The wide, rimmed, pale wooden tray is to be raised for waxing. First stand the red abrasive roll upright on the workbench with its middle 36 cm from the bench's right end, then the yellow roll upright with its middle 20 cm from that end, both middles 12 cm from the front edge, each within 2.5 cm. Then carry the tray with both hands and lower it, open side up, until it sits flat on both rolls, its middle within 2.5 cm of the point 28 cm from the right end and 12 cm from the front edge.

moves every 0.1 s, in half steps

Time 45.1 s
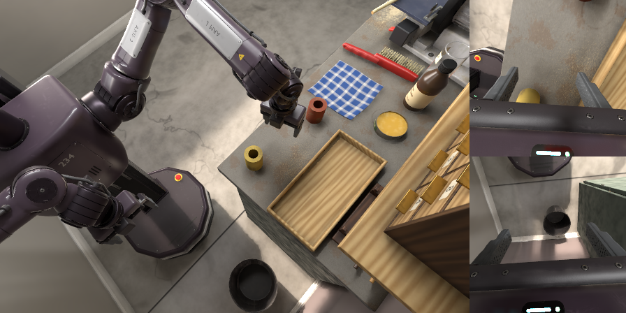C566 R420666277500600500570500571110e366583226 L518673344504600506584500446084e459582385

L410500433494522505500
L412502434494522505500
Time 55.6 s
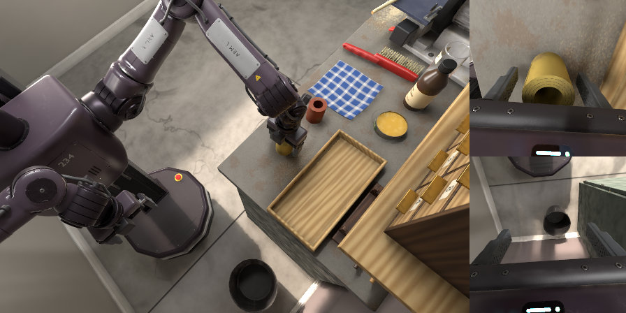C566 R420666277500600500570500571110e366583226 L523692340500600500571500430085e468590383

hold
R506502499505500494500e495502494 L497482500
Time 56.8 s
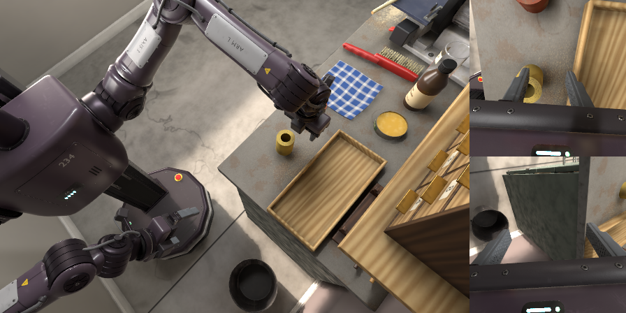C566 R450678276544582537560443556110e359605207 L536673341509599509571500430052e467584373

R562522496527502470460e500526490 L545496503510500490500e521510464
R562522496525504469500e511490508 L545496503510500490500e525520469
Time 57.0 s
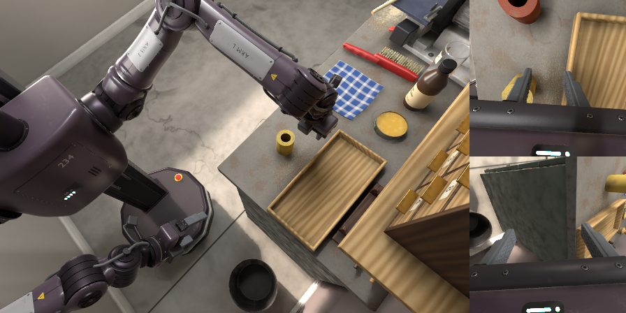C566 R459681275554570546552429548088e359608206 L543673341513598514571500430045e469584370

R564520497525504469470e529486518 L545498506507500490500
R565520495527502470500e543502519 L548500505507502490500
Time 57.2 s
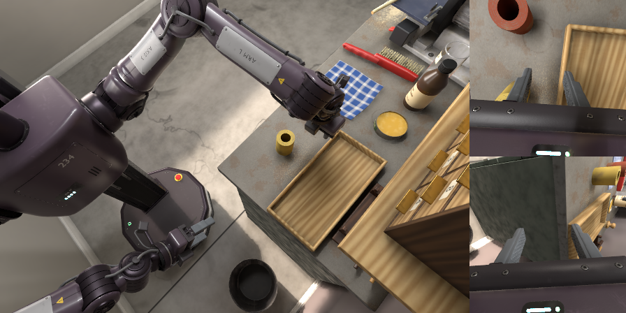C566 R466684275562559551544419540066e362606208 L548673342516597516571500430045e471586367

R563518494527502470500e553520519 L546502504510502490500e522518459
R560520492525504469500e558538519 L540512502510500490500e526528467
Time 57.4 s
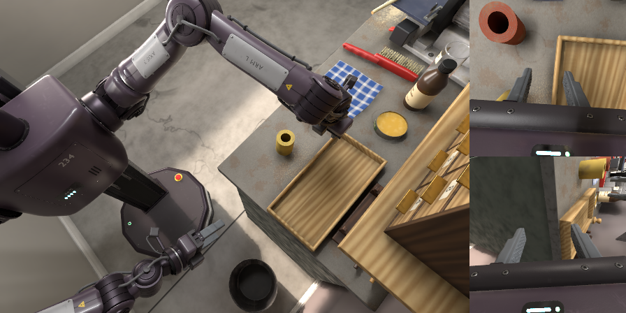C566 R472685275567550555537413533066e367608210 L552674342519596519570500429045e473588363

R560520492525504469500e559560518 L535522503509500491500e524530470
R561518494525502469500e557580517 L526522504506500492500
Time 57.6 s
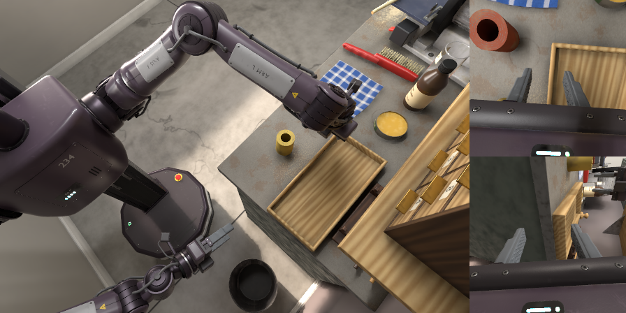C566 R481688273574533559525406522066e373613212 L558677343523595523571500429045e475591360

R560518496527502470500e553598519 L516516502504500495500
R552516496527502470500e542608520 L504506501502500497500
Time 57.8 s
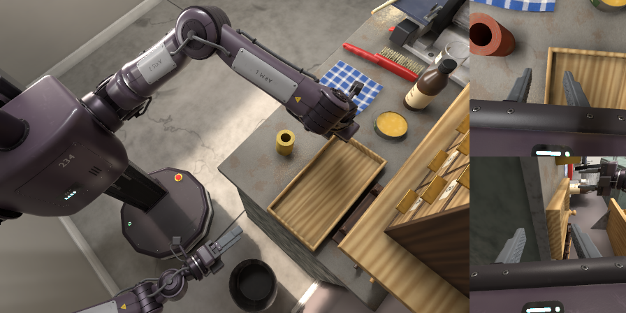C566 R487690273577519561514402512066e379623214 L559679343524594524571500429045e476592359

R546514494523504472500e531608522
R532508496518502478500e521590522
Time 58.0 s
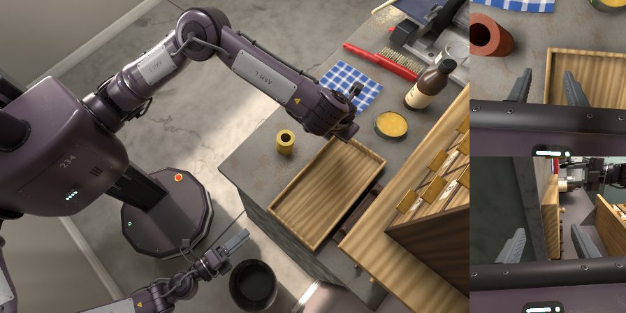C566 R491692272579509561507400506066e382634216 L559679343524594524571500429045e476593359

R518502498513502485500
R506500499
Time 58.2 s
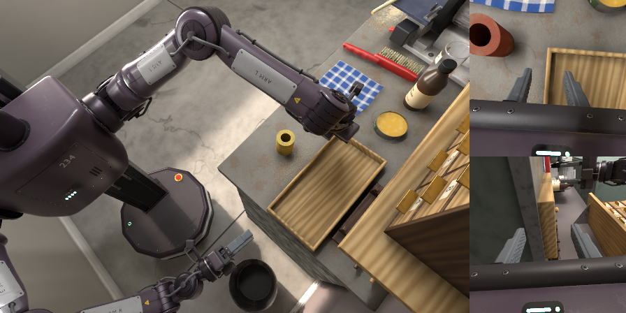C566 R494692272579500561500400500066e383641218 L559679343525594524571500429045e476592359

hold
hold
hold
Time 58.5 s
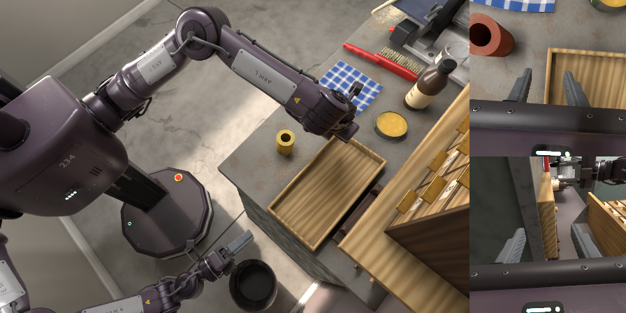C566 R494692271580500561500400500066e383642218 L559679343524594524571500429045e476593359

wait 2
R494496501
hold
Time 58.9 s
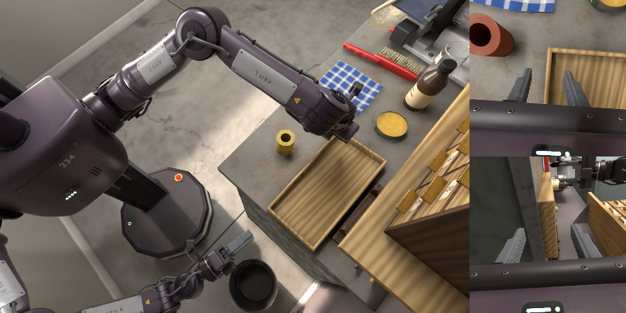C566 R494692272580500561500400500066e383642218 L559679343524594524571500429045e476593359

hold
hold
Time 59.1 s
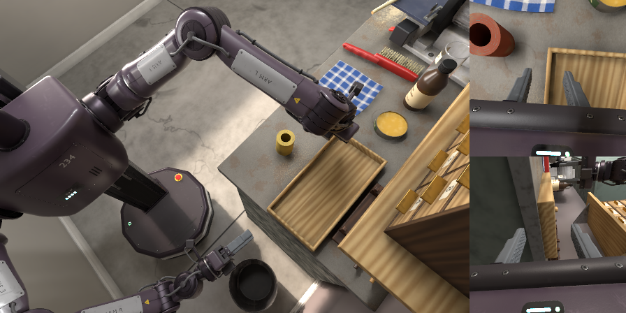C566 R494692272580500561500400500066e383642218 L559679343524594524571500429045e476593359

R511500508 L497510500
R526500519 L498526499
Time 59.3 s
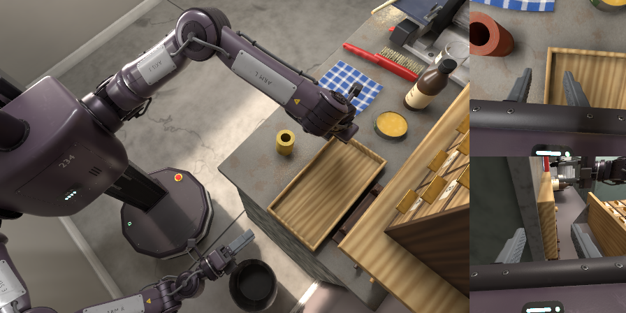C566 R496692273580500561500400500066e384642218 L559680343525594524571500429045e477593359

R546500536 L498546499500498500500
R561498542 L498558499500498500460
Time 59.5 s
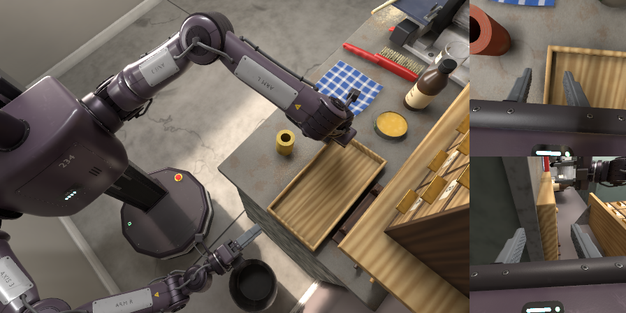C566 R502693277579500561500400500066e387645222 L560686342524594525571500430045e478595358

R552498537 L498548499500500500460
R534498525 L496530499500500500460
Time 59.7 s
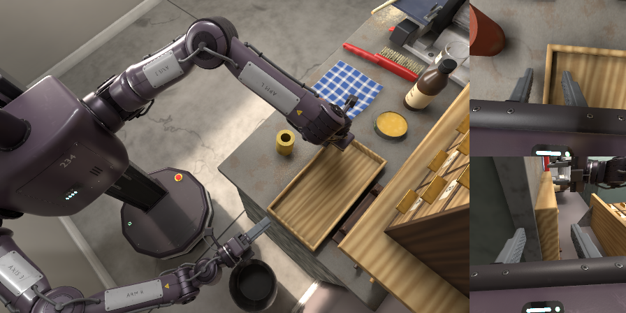C566 R508693281579500561500400500066e391648227 L560692342524594525571500430034e479598358

R512496511 L493512500498500499460
hold
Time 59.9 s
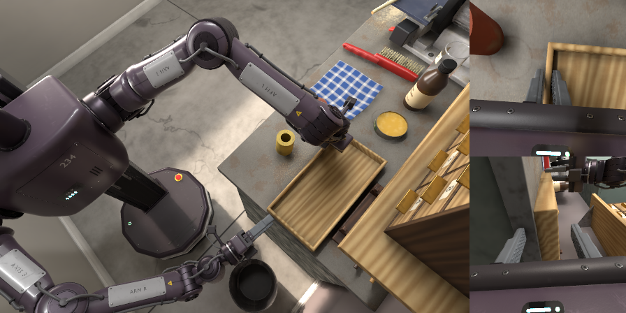C566 R509693282579500561500400500066e392648229 L560693342524594524571500430012e480599358

hold
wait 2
R497498500
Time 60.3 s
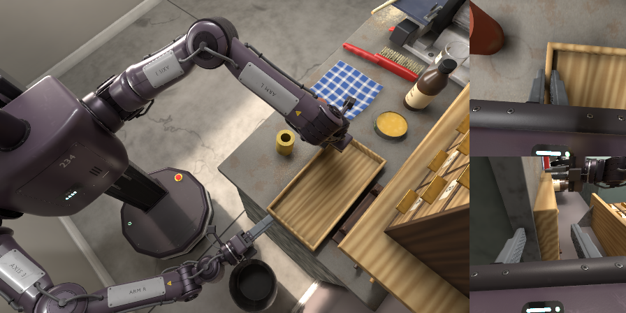C566 R509693281580500560500400500066e392648229 L560693342524594524571500430007e480599358

R497498500
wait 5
L497494500
hold
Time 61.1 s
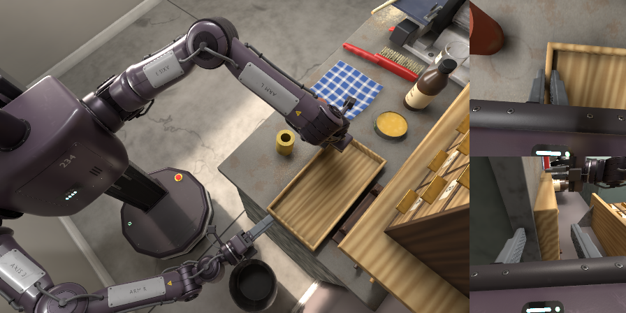C566 R509693281580500561500400500066e392648229 L560693342524594524571500430007e480599358

hold
hold
L491496496
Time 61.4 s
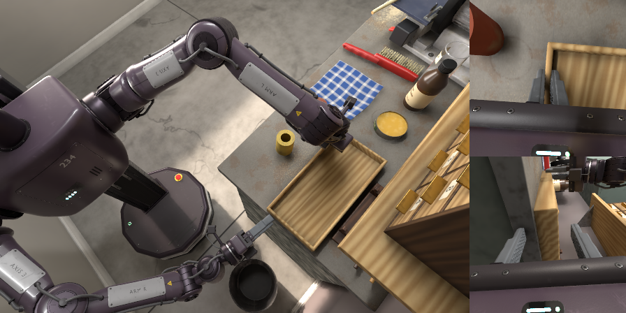C566 R509693281580500560500400500066e392648229 L560693342524594524571500430007e480598358

L485496489
L477496481
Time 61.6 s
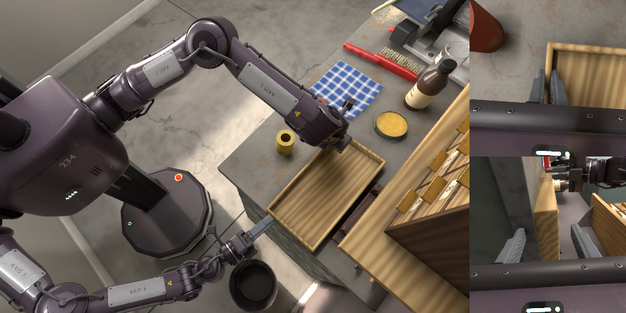C566 R509693281580500561500400500066e392648229 L559693342524594524571500430007e479598358

R496498499501500498460 L473496476
R496498499501500498460 L476496478
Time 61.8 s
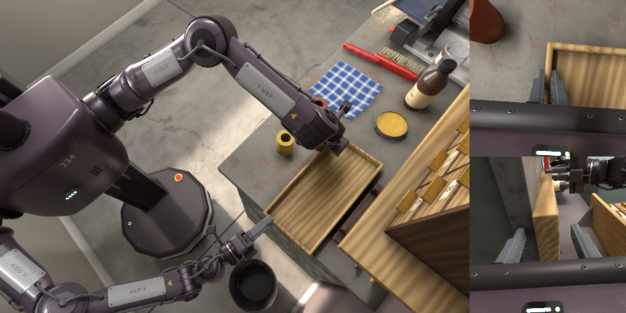C566 R509693281580500560500400500066e392649229 L556693339524594525571500430007e479597358

R497498500500500500460 L483496486
hold
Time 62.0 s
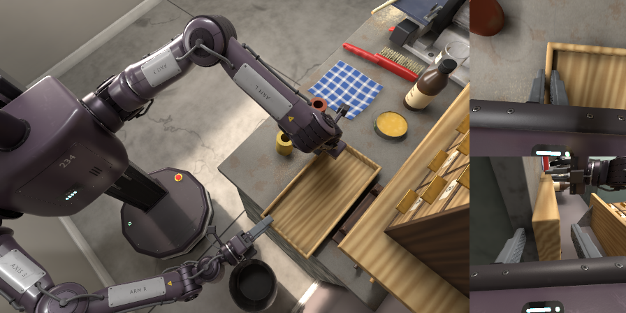C566 R509693281580500561500400500066e392649229 L554693337524594525571500430007e479597358

L494498498
R497496500498500499470
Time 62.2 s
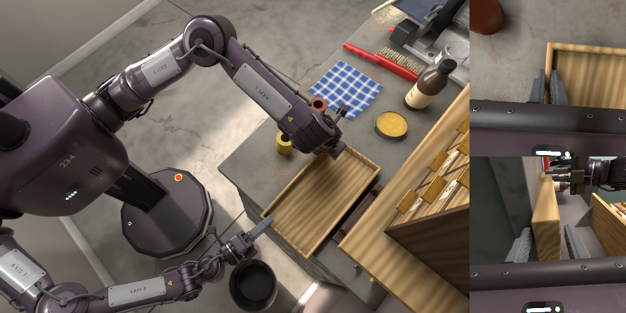C566 R509693281580500560500400500040e392649229 L554693337524594524571500430007e479597358

hold
hold
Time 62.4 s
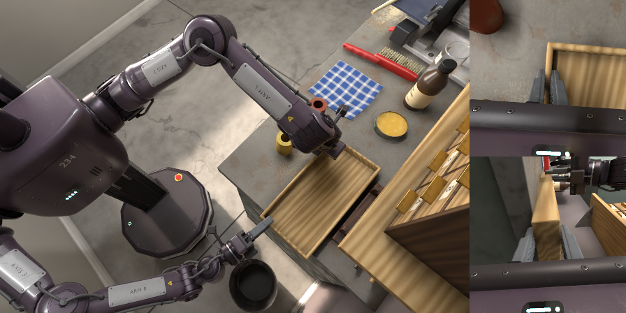C566 R509693281580500560500400500034e392649229 L554693337524594524571500430007e479597358

hold
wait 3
R496486502 L497484500
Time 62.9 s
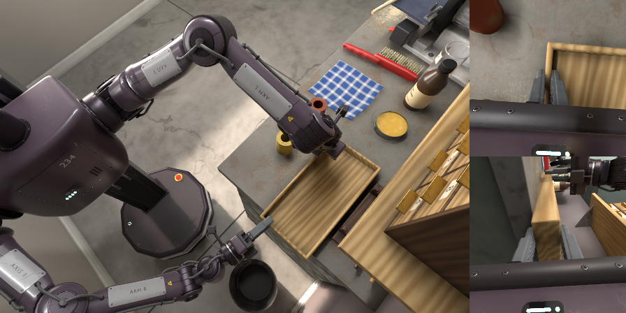C566 R509693281580500561500400500034e392649229 L554693337524594524571500430007e479597358

R496470502 L496468502
R495448504 L495444504
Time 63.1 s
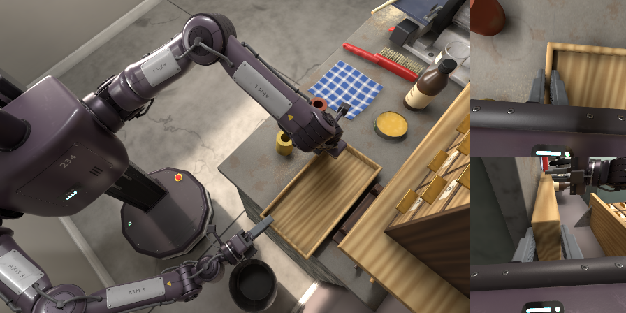C566 R509690282580500560500400500034e392646228 L554690337524594524571500430007e478595358

R494428508 L493426510e491480506
R491418526 L490418527
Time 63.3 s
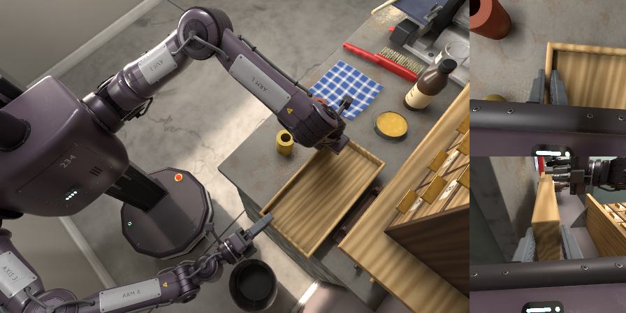C566 R509682282580500560500400500034e391640226 L554682338524594524571500430007e476593360

R488422548 L487420549
R483442572 L483440572
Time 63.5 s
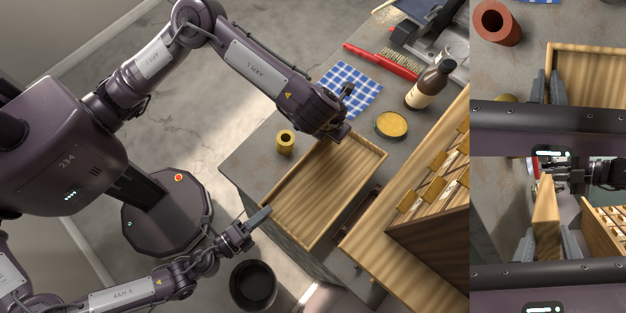C566 R508674287580500560500400500034e391633225 L553674343524594524571500430007e474589365

R481464585 L481462585
R481484592 L481482592
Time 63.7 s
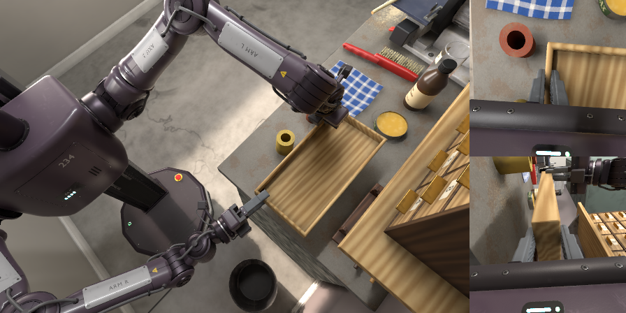C566 R506670294580500560500400500034e392630227 L552670350524594524571500429007e471588372

R481494592 L481492592
R478498592e526502539 L479496594e476504554
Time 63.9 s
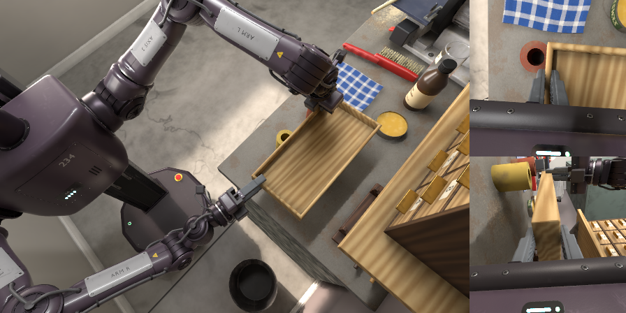C566 R505669307580500560500400500034e395630230 L550669362524594524571500430007e468588380

R478498592 L479496594e474504550
R479498591 L479496591
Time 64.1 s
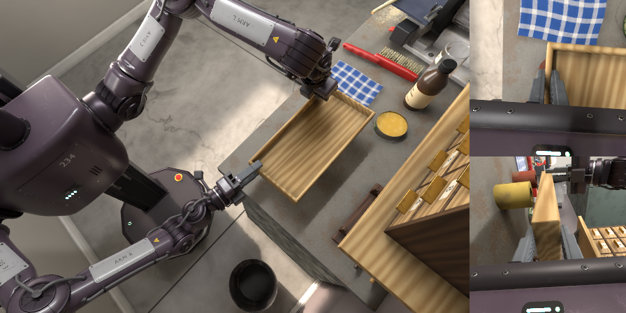C566 R503669315580500560500400500034e397629234 L548669370524594524571500429007e464588386

R478502588 L480500586
R482504573 L482504573
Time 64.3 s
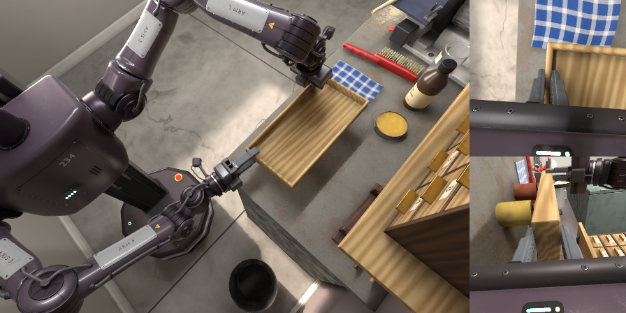C566 R501670327580500560500400500034e400630238 L546670383524594524571500429007e460589392

R485504555 L487504555
R491502530 L491500530
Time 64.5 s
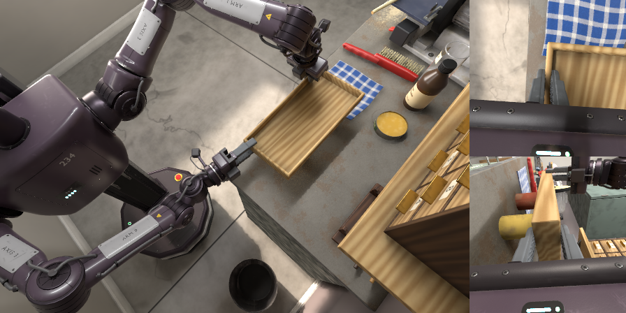C566 R500670333580500560500400500034e402632242 L545671388524594524571500430007e458590396

R492500511e508500513 L493496513
R493498503
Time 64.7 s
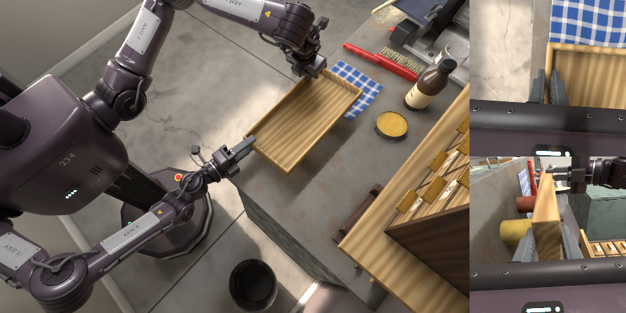C566 R500671335580500560500400500034e402632243 L545671391524594524571500430007e458590396

L497496500
hold
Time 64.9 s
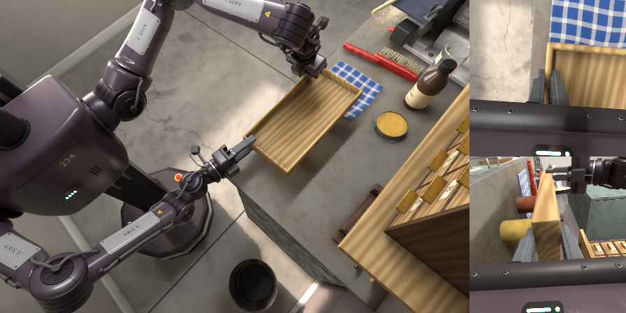C566 R499671335580500560500400500034e402631243 L545671391524594524571500430007e458590396

hold
R494504501 L497502500
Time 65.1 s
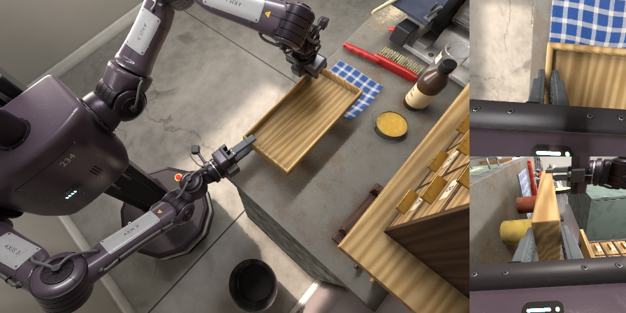C566 R499671336580500560500400500034e402631243 L545671391524594524571500430007e458590396

R496510499 L496508499
R494514498 L496512499
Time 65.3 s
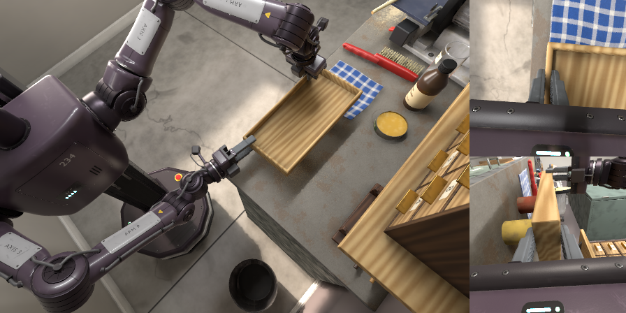C566 R499672336580500560500400500034e402632243 L545672391524594524571500430007e458591397

R496514499500498500528 L497512500500500500533
hold
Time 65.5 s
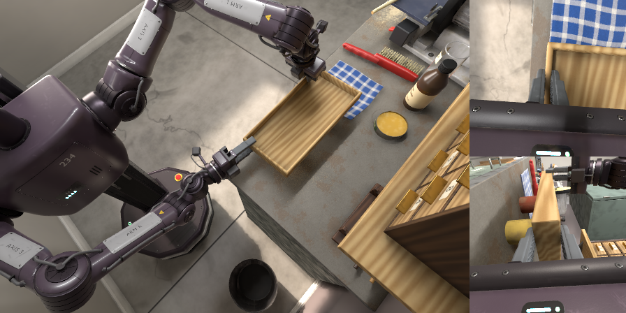C566 R499674336580500560500400500034e402634244 L545674391524594525571500430007e458591397

hold
R496500499 L496498499
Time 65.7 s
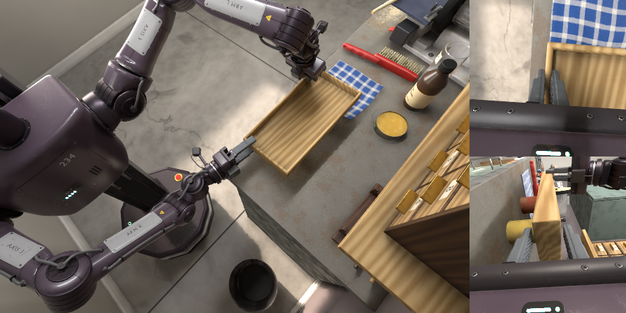C566 R499674336580500560500400500051e402634244 L545674391524594525571500430007e458591397

L496498499
R496498499
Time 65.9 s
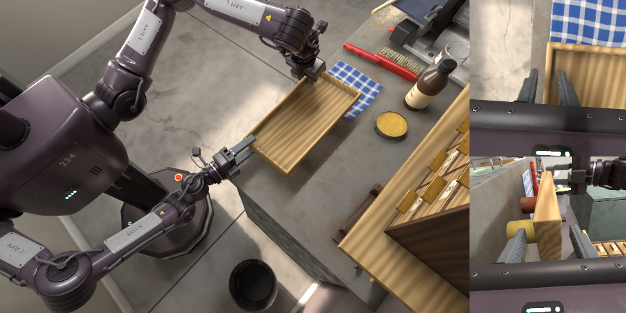C566 R499674336580500560500400500062e402634244 L545674391524594525571500430034e458591397

hold
hold
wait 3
